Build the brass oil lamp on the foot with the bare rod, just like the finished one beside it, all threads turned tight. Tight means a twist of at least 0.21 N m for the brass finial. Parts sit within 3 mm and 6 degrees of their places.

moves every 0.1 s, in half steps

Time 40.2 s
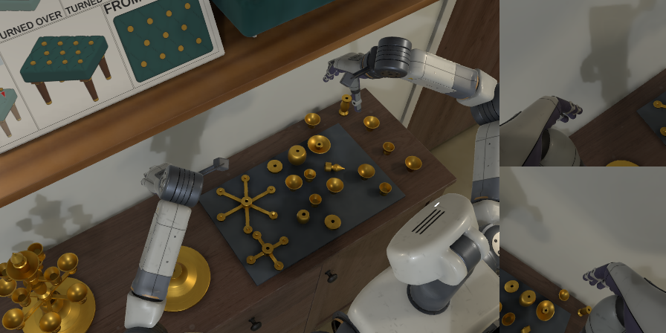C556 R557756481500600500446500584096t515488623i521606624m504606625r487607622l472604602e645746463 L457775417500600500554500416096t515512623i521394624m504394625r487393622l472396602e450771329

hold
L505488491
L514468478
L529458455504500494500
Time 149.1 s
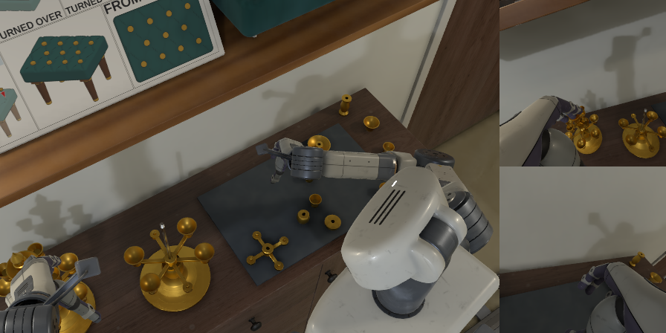C556 R520803458470595503515502599059t516509624i524584625m506584625r490540566l478539559e612777437 L432707333525594524569500427096t515512623i521394624m504394625r487393622l472396602e444722247

R590514572498524496500e573468500
R592514571500524496500
R590514572500524496500
R589514571501524497500
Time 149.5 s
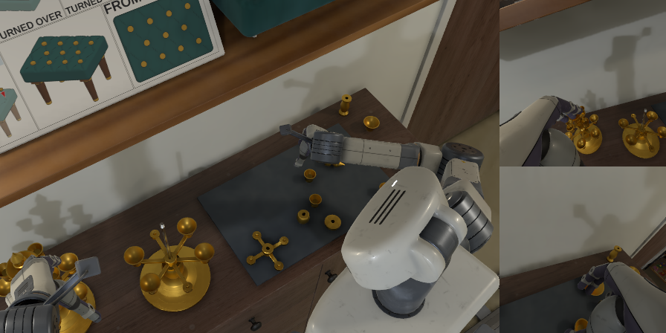C556 R538805472472596507531502595059t516509624i524584625m506584625r490540566l478539559e626771437 L432707333525594524569500427096t515512623i521394624m504394625r487393622l472396602e444721247

R590514572499524498500
R589514571498524496500e552458497
R590512572498524496500
R589512571500524496500
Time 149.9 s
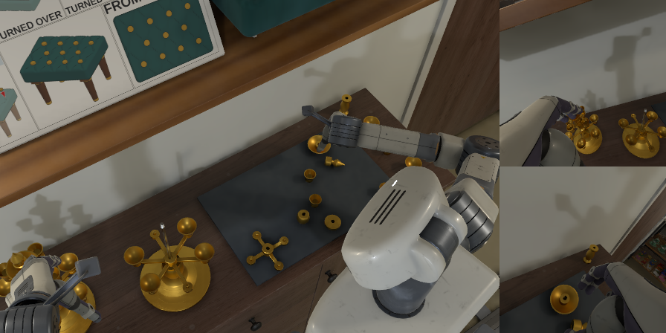C556 R556808486476596511546502589059t516509624i524584625m506584625r490540566l478539559e636763436 L432707333525594524569500427096t515512623i521394624m504394625r487393622l472396602e444721246

R589514571501524497500
R590514572501524497500
R590514572498524496500
R590514572498526496500e516476501
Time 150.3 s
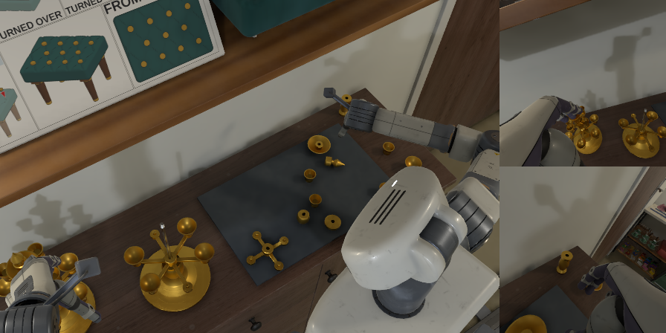C556 R571810499479597514558501582059t516509624i524584625m506584625r490540566l478539559e642758435 L432707333525594524569500427096t515512623i521394624m504394625r487393622l472396602e444721246

R587514571499524498500e511478504
R583516567501522497500
R573522556500520496500
R553532541501514497500
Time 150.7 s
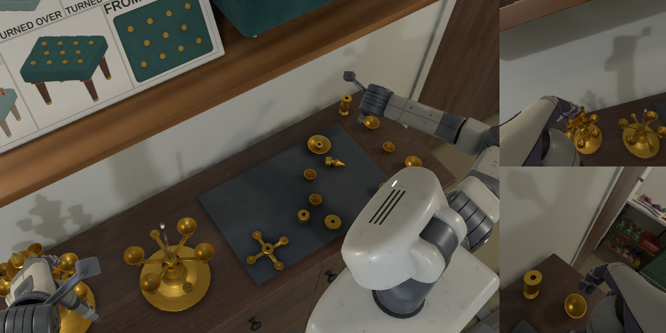C556 R590814514483597516571501570059t516509624i524584625m506584625r490540566l478539559e644755436 L432707333525594524569500427096t515512623i521394624m504394625r487393622l472396602e444722247

R526538521
R507532505500502500500
R500518500
hold
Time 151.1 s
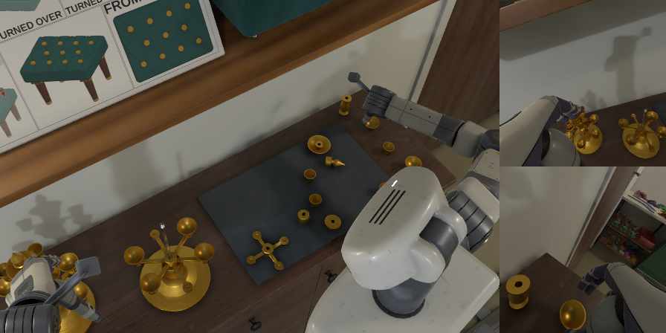C556 R593820516484597516573501568059t516509624i524584625m506584625r490540566l478539559e643758435 L432707333525594524569500427096t515512623i521394624m504394625r487393622l472396602e444721247

hold
hold
R499514498
R499530498501500497500
R499540498
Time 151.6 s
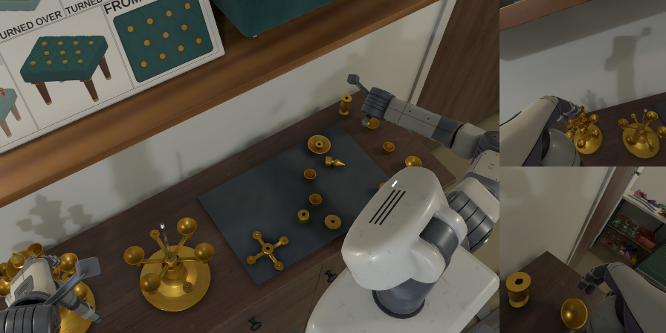C556 R593823516485597516573500568059t516509624i524584625m506584625r490540566l478539559e642759435 L432707333525594524569500427096t515512623i521394624m504394625r487393622l472396602e444721247

R500536500
R500526500
R499518498
hold
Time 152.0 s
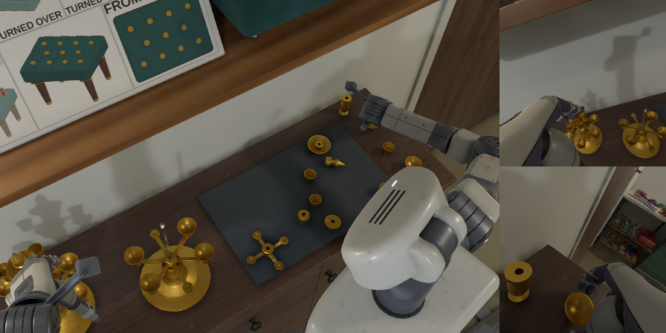C556 R593828516485597517573499568059t516509624i524584625m506584625r490540566l478539559e640762434 L432707333525594524569500427096t515512623i521394624m504394625r487393622l472396602e444721247

hold
hold
Rt499505500i500495500m500495500
hold
Rt500505500i500495500m500495500
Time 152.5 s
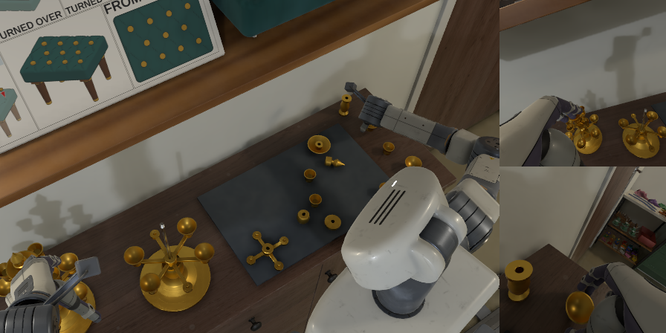C556 R593829516485597517573499568053t515513624i524580625m506580625r490540566l478539559e640763434 L432707333525594524569500427096t515512623i521394624m504394625r487393622l472396602e444722247

Rt500504500i500495500m500495500
Rt500504500i500495500m500495500
Rt500504500i500495500m500495500
Rt500504500i500495500m500495500
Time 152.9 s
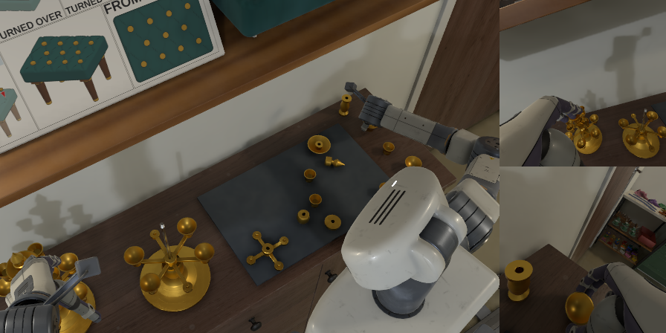C556 R593828516485597517573499568043t515517624i524575625m506575625r490540566l478539559e640763434 L432707333525594524569500427096t515512623i521394624m504394625r487393622l472396602e444721247

Rt500504500i500495500m500495500
Rt500499500i499500500m500495500
Rt500504500i499499500m500499500
Rt501509498i499497499m500499499r500500498l501500498
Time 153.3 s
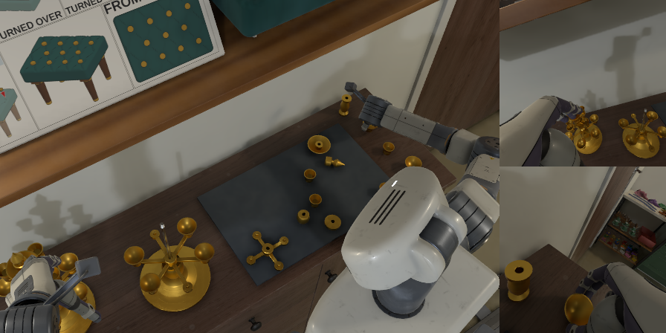C556 R593828516485597517573499568040t515517625i523572625m506571626r490540566l478539559e640763434 L432707333525594524569500427096t515512623i521394624m504394625r487393622l472396602e444721247

Rt501514498i500495499m500497499r500500497
R500494500t501512498m500496498l501501497
R500482500i500493499m500493498r500500497
R496466497500498500500i499493499r500500497l501500498
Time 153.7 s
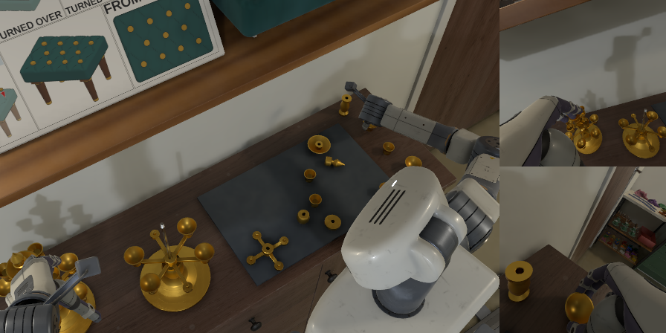C556 R593827516485598517573499568037t515520624i524572625m507572625r490540563l479540556e640762434 L432707333525594524569500427096t515512623i521394624m504394625r487393622l472396602e444722247

R486450489500494500500l500500498
R464448475500486500500t501511498r500500497l500500498
R435458458500474500500e509480505
R413472444500464500500m499495499r500501497l500501498e502490504
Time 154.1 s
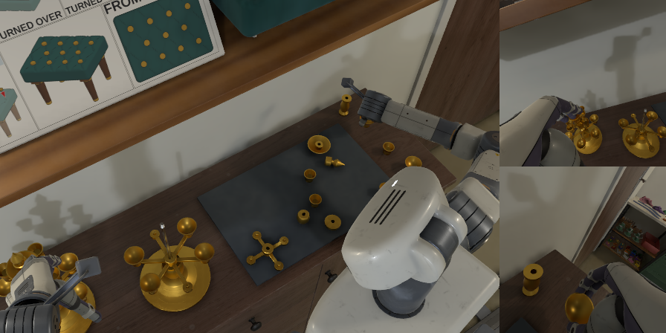C556 R587818512484597516567499574037t515520624i524572625m507572625r490540559l479540554e643758435 L432707333525594524569500427096t515512623i521394624m504394625r487393622l472396602e444722247

R403476436498460501500e494498505
R400478435498460501500
R403478436500460500500r499501498l500501498
R400478435501460502500
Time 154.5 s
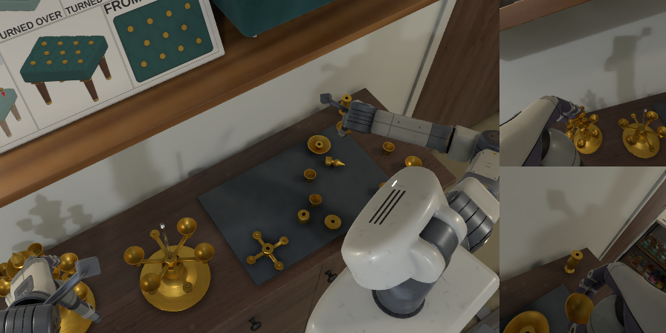C556 R567814499481598510544499590037t515520624i524572625m506572625r490541557l478541552e641759436 L432707333525594524569500427096t515512623i521394624m504394625r487393622l472396602e444721247

R403478436501460502500
R400478435498460501500r500502499
R402478434498460501500e461522512
R401476436498460501500e455522513
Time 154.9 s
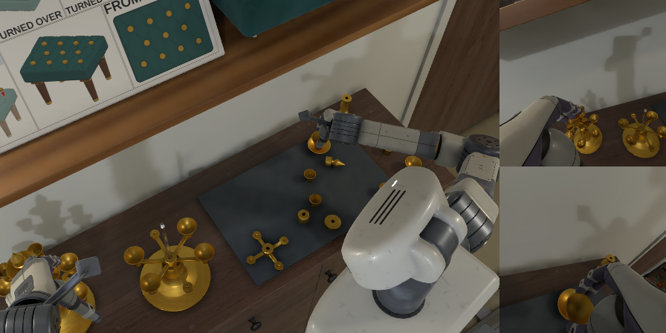C556 R548810486478598505519500598037t515520624i524572625m506572625r490543556l478542551e635764437 L432707333525594524569500427096t515512623i521394624m504394625r487393622l472396602e443722247

R400478435500460500500e451524513
R401478436500460500500
R400478435500460500500
R401476436498460501500
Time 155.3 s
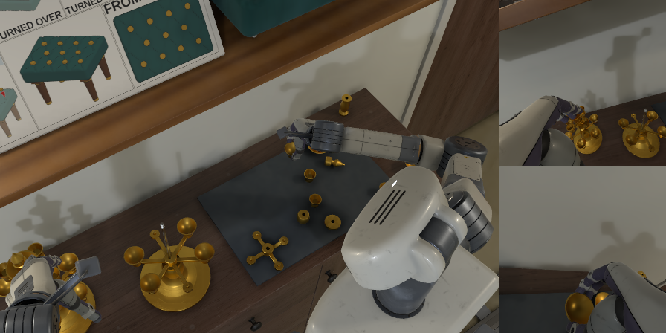C556 R528806473478598499492500600037t515520624i524572625m506572625r490543556l478542551e624769439 L432707333525594524569500427096t515512623i521394624m504394625r487393622l472396602e444721247

R403478436498460501500
R401478436501460502500e430516511
R401478436501460502500e426512511
R401476436500462500500e420508509
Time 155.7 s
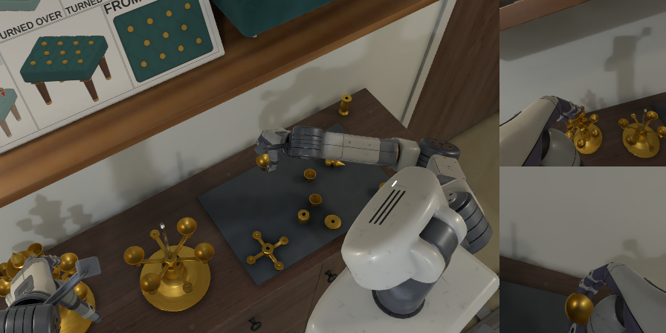C556 R509801460479598493465499594037t515520624i524572625m506572625r490543556l478542551e610773441 L432707333525594524569500427096t515512623i521394624m504394625r487393622l472396602e443722247

R403476436498462501500
R402478434498460501500
R400480435500460500500
R400480435500460500500t500511498m501495498
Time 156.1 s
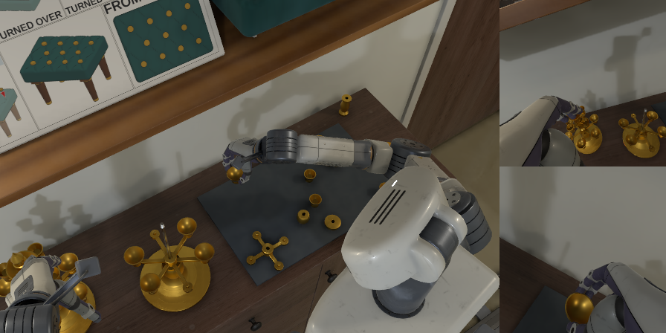C556 R490797447482598487442500581037t515520624i524572625m506572625r490543556l478542551e593774442 L432707333525594524569500427096t515512623i521394624m504394625r487393622l472396602e444721247

R400482435500460500500
R400486435498460501500e412488493
R400490435499460503500e413486489
R400496435501460502500e412484482
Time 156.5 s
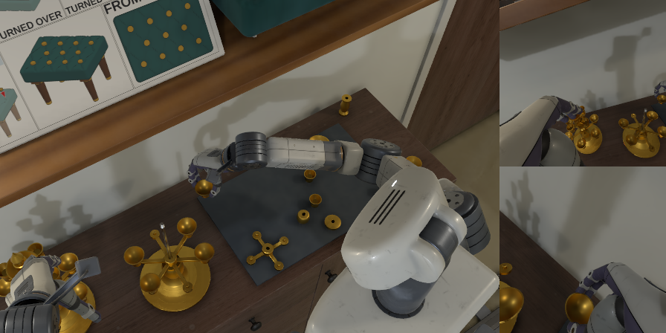C556 R470794434486598482422500563037t515520624i524572625m507572625r490543556l478542551e575772440 L432707333525594523569500427096t515512623i521394624m504394625r487393622l472396602e444721247

R399502433501460502500e410486474
R400504435500462500500e410482470
R404506437498464501500e413482466
R420506448498470501500e427482468
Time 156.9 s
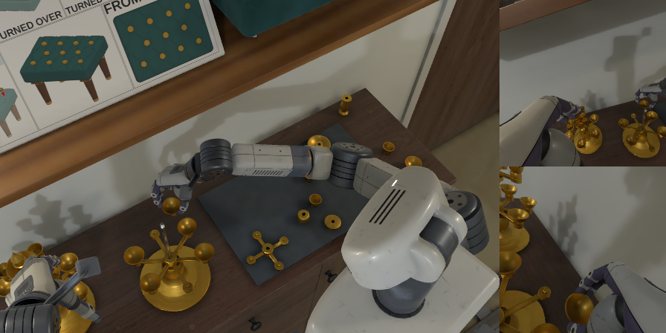C556 R451795421492598480408501540036t514520624i524572625m507572625r490543556l478542551e557769435 L432707333525594523569500427096t515512623i521394624m504394625r487393622l472396602e444721247

R443506463501478502500
R467502478501486502500
R487500491
hold
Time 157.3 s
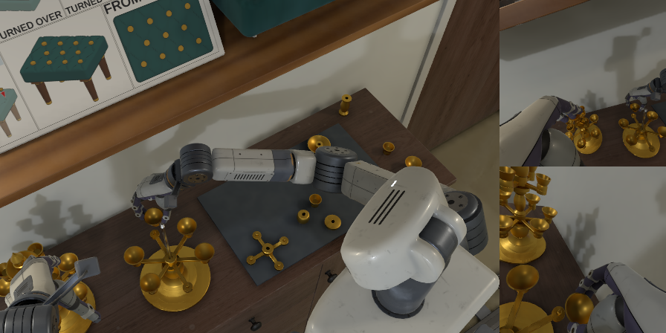C556 R443796416494598479404500529036t514520624i524572625m507572625r490543556l478542551e550767431 L432707333525594524569500427096t515512623i521394624m504394625r487393622l472396602e444721247

hold
hold
R500500496
R500502487
R500504476499500503500
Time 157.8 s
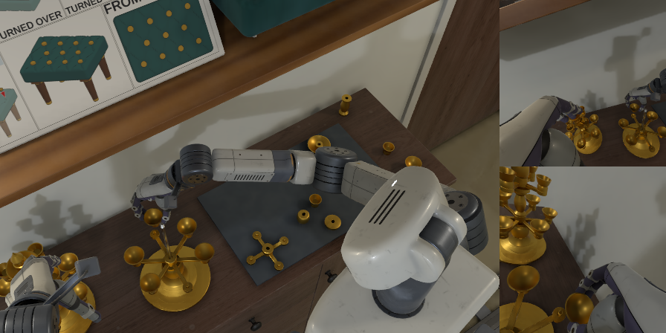C556 R443796415493597479404500530036t514520624i524572625m507572625r490543556l478542551e550767431 L432707333525594524569500427096t515512623i521394624m504394625r487393622l472396602e444721247

R499506470t502511498
R500508476499500503500
R499510485
R500512496
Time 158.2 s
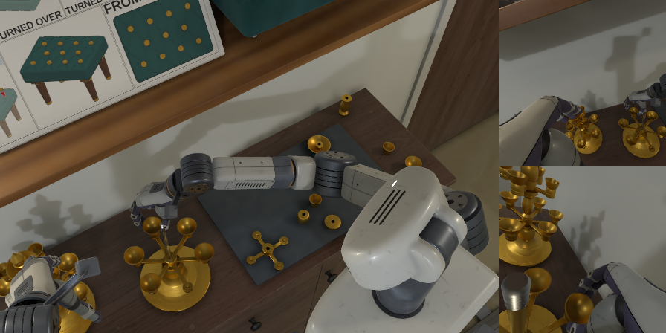C556 R442798410492597478404498530037t515520624i524572625m507572625r490543556l478542551e550769429 L432707333525594524569500427096t515512623i521394624m504394625r487393622l472396602e444721247

R500512500
R501512502
R500508500
hold
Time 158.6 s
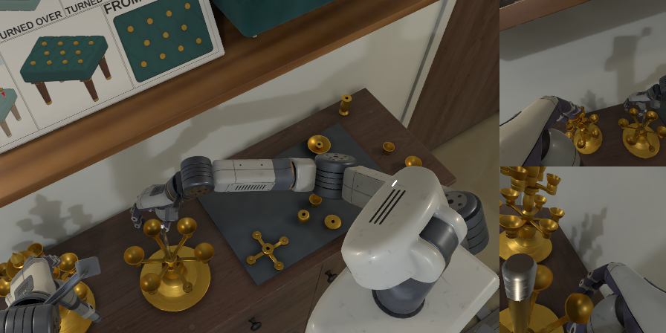C556 R442800410492597478404498529036t515520624i524572625m507571625r490543556l478542551e550770429 L432707333525594524569500427096t515512623i521394624m504394625r487393622l472396602e444721247

hold
R500502500t501508499i499495499m500496499
Rt500503500i500498500m500499500
Rt500499500i500501500m500501500
Rt500497500i500503500m500503500
Rt500495500i500505500m500505500
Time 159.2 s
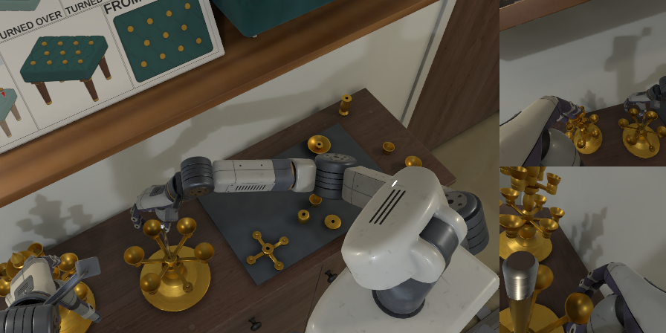C556 R442800410492597478404498530040t515518624i524573625m507573625r490543556l478542551e550770429 L432707333525594524569500427096t515512623i521394624m504394625r487393622l472396602e444721247

Rt500489500i500511500m500511500r500498504l500499504
Rt500492500l500499503
Rr500498507l501498506
Rt500499500r500500504l500500503
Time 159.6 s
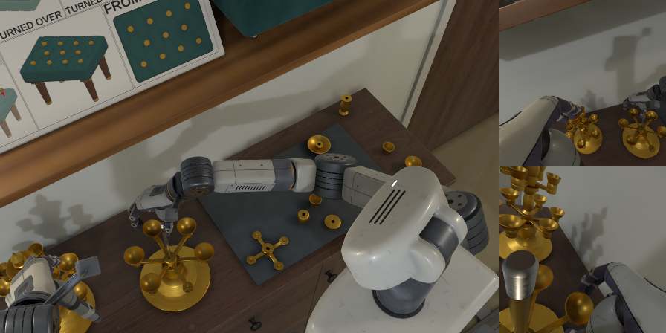C556 R442800410492597478404498530059t515509624i524583625m507583625r490541560l478540554e550770429 L432707333525594524569500427096t515512623i521394624m504394625r487393622l472396602e444721247

Rr500500502l500500503
R500498500r500500502l500500502
R500486500r500500502
R500470500
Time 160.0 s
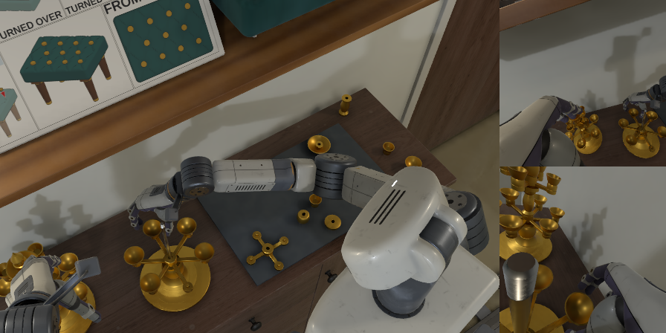C556 R442799410492597478404499530060t515509624i524584625m507584625r490541564l478540558e550770429 L432707333525594524569500427096t515512623i521394624m504394625r487393622l472396602e444721247

R500444500r500500502l501500501
R502422499
R500404500
R500396500r500499501l500499501
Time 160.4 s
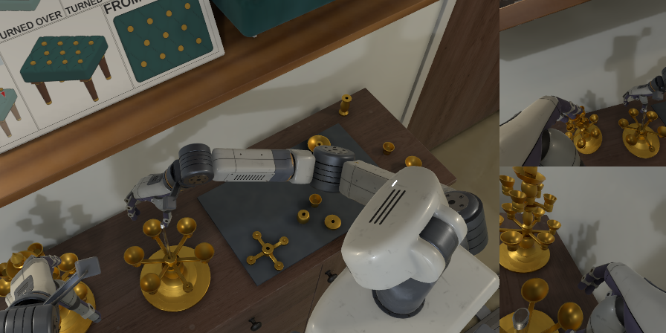C556 R443786410491597478405498530060t515509624i524584625m507584625r490541565l479540559e548764431 L432707333525594524569500427096t515512623i521394624m504394625r487393622l472396602e444721247

R499390498e476442516
R500390500e476438516
R505396502
R514406507
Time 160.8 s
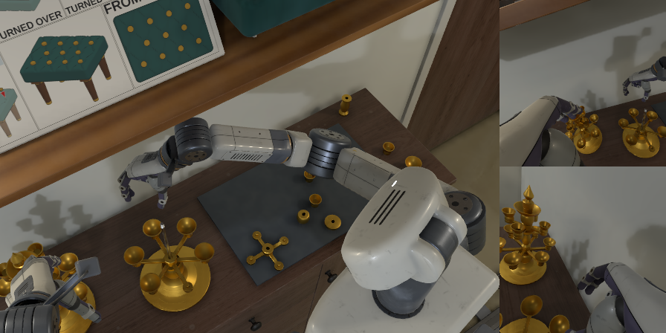C556 R443765410492597478405498530060t515509624i524584625m507584625r490540566l478539560e543753434 L432707333525594524569500427096t515512623i521394624m504394625r487393622l472396602e443722247

R529422515
R547440524
R566462535
R579478544
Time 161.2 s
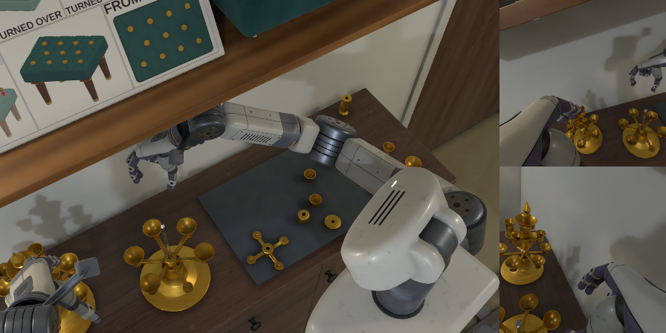C556 R451752414491597478405498530060t515509624i524584625m507584625r490540566l478539560e547749438 L432707333525594524569500427096t515512623i521394624m504394625r487393622l472396602e443722247

R587492547
R583498544
R565502533
R541500520
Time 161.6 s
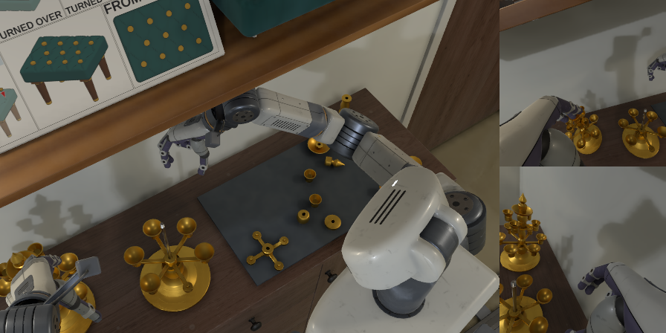C556 R467751423491597478405498530060t515509624i524584625m507584625r490540566l478539560e560752445 L432707333525594524569500427096t515512623i521394624m504394625r487393622l472396602e444722247

R518500509
hold
hold
hold
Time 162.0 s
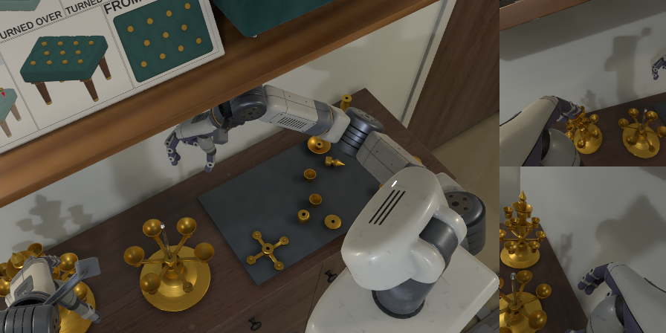C556 R469751424492597478404498530060t515509624i524584625m507584625r490540566l478539560e562752446 L432707333525594524569500427096t515512623i521394624m504394625r487393622l472396602e443722247

hold
R501502502
R503506505
R508514512496500497500
R515524522492498497500
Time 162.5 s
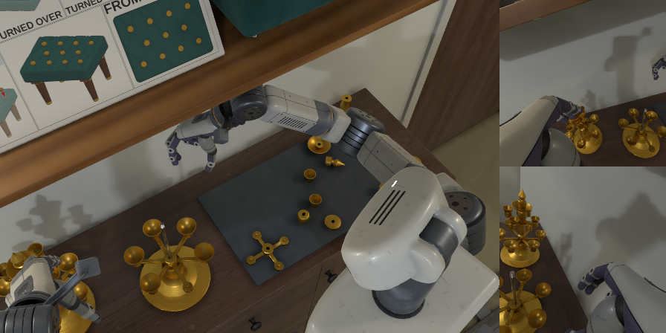C556 R470752425492597478404499529060t515509624i524584625m507584625r490540566l478539560e563753446 L432707333525594524569500427096t515512623i521394624m504394625r487393622l472396602e443722247

R522536532489498496500e529530500
R531548541487498495500e536540496
R540558547484498494500e541548494
R548568555481498493500e552552493
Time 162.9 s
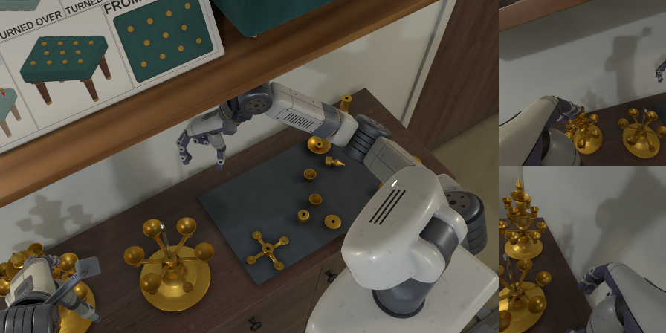C556 R475760432496595469404505528060t515509624i524584625m507584625r490540566l478539560e569760446 L432707333525594524569500427096t515512623i521394624m504394625r487393622l472396602e444721247

R560580560478496495500e561556489
R570588564478496495500e571556486
R586598568476498496500e582558481
R600602565477500498500e588556476
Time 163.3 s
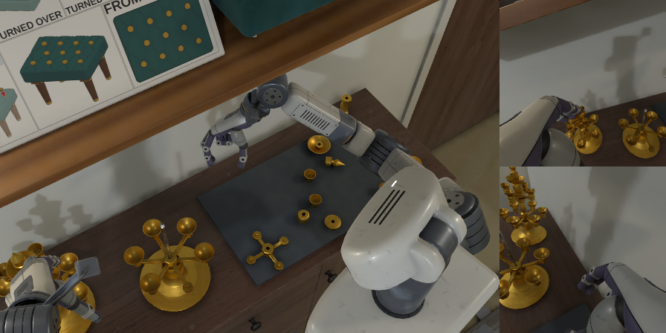C556 R489777444499589455404512525060t515509624i524584625m507584625r490540566l478539560e583771443 L432707333525594524569500427096t515512623i521394624m504394625r487393622l472396602e444722247

R613604566478500500500e594552470
R628610563479500501500e602546467
R639608560481502502500e604538463
R650602555484504503500e608528462
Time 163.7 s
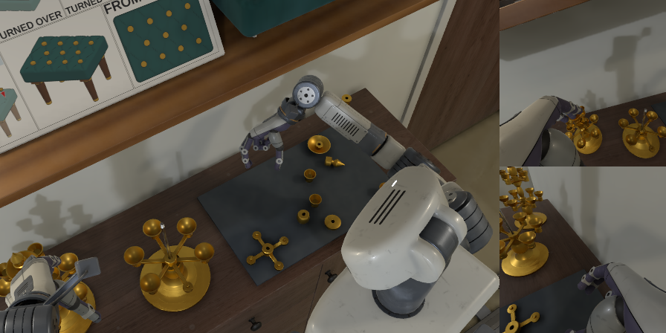C556 R513798456498582442404514523060t515509624i524584625m507584625r490540566l478539560e602780437 L432707333525594524569500427096t515512623i521394624m504394625r487393622l472396602e444721246

R659594550488506503500e609518459
R668584546491506504500e609508459
R672572540495506504500
R675560536500506504500
